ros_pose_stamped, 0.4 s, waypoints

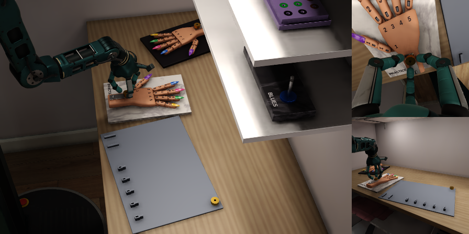R 401 178 74, 0 1 -100, -76 -65 -1, 33, tips 0 -25 152, 21 12 152, -21 12 152. Base. Camera 336 -1238 1389, 12 69 -72, 99 -16 0
pose: {position: {x: 0.4005, y: 0.1777, z: 0.0737}, orientation: {x: -0.909, y: 0.417, z: 0.000, w: 0.004}}
gripper: {position: 0.0328}
thumb: {thumb_x: 0.0000, thumb_y: -0.0250, thumb_z: 0.1524}
index: {index_x: 0.0212, index_y: 0.0123, index_z: 0.1519}
middle: {middle_x: -0.0213, middle_y: 0.0123, middle_z: 0.1524}
base: {forward: 0.0000, left: 0.0000, turn_left: 0.000}

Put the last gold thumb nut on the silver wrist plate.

pose: {position: {x: 0.4011, y: 0.1779, z: 0.0883}, orientation: {x: -0.908, y: 0.418, z: -0.001, w: 0.004}}
gripper: {position: 0.0330}
index: {index_x: 0.0212, index_y: 0.0125, index_z: 0.1519}
middle: {middle_x: -0.0208, middle_y: 0.0119, middle_z: 0.1523}
base: {forward: 0.0002, left: 0.0000, turn_left: 0.000}
